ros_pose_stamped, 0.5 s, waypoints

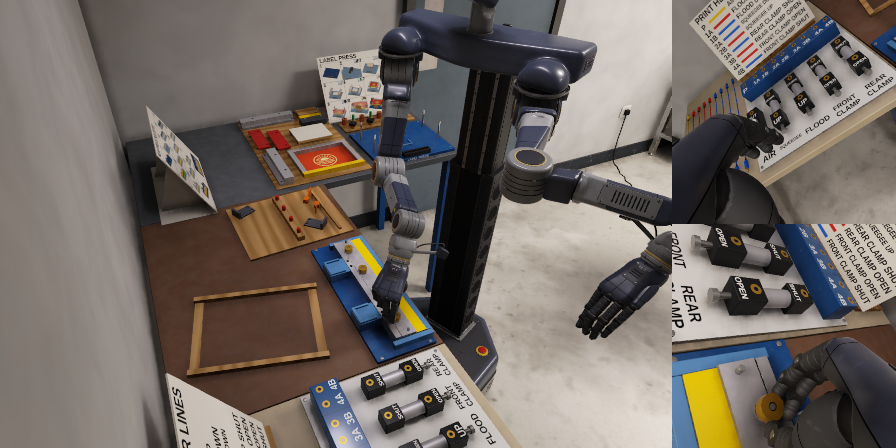R 514 132 59, 1 0 -100, 95 30 1, 13, tips 15 32 124, 22 68 126, 6 51 120, -10 43 56, -22 42 51. L 401 561 273, 0 0 -100, -92 38 0, 96, tips 15 12 123, 21 -106 124, 4 -106 125, -13 -107 122, -28 -104 102. Base. Camera 1258 631 1014, -58 -55 -60, -68 73 -1
right_pose: {position: {x: 0.5137, y: 0.1323, z: 0.0586}, orientation: {x: 0.590, y: 0.807, z: 0.000, w: 0.004}}
right_gripper: {position: 0.0130}
right_thumb: {thumb_x: 0.0147, thumb_y: 0.0316, thumb_z: 0.1236}
right_index: {index_x: 0.0220, index_y: 0.0681, index_z: 0.1257}
right_middle: {middle_x: 0.0060, middle_y: 0.0511, middle_z: 0.1201}
right_ring: {ring_x: -0.0101, ring_y: 0.0428, ring_z: 0.0559}
right_little: {little_x: -0.0218, little_y: 0.0420, little_z: 0.0508}
left_pose: {position: {x: 0.4014, y: 0.5609, z: 0.2727}, orientation: {x: 0.555, y: -0.832, z: 0.000, w: 0.003}}
left_gripper: {position: 0.0960}
left_thumb: {thumb_x: 0.0151, thumb_y: 0.0120, thumb_z: 0.1231}
left_index: {index_x: 0.0211, index_y: -0.1057, index_z: 0.1242}
left_middle: {middle_x: 0.0040, middle_y: -0.1062, middle_z: 0.1253}
left_ring: {ring_x: -0.0125, ring_y: -0.1069, ring_z: 0.1215}
left_little: {little_x: -0.0281, little_y: -0.1044, little_z: 0.1022}
base: {forward: 0.0000, left: 0.0000, turn_left: 0.000}

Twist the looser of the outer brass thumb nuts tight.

right_pose: {position: {x: 0.5121, y: 0.1324, z: 0.0720}, orientation: {x: 0.589, y: 0.808, z: -0.002, w: 0.004}}
right_gripper: {position: 0.0365}
right_thumb: {thumb_x: 0.0147, thumb_y: 0.0210, thumb_z: 0.1240}
right_index: {index_x: 0.0234, index_y: 0.0728, index_z: 0.1258}
right_middle: {middle_x: 0.0061, middle_y: 0.0723, middle_z: 0.1254}
right_ring: {ring_x: -0.0101, ring_y: 0.0403, ring_z: 0.0637}
right_little: {little_x: -0.0214, little_y: 0.0400, little_z: 0.0570}
left_pose: {position: {x: 0.4009, y: 0.5603, z: 0.2734}, orientation: {x: 0.555, y: -0.832, z: 0.000, w: 0.002}}
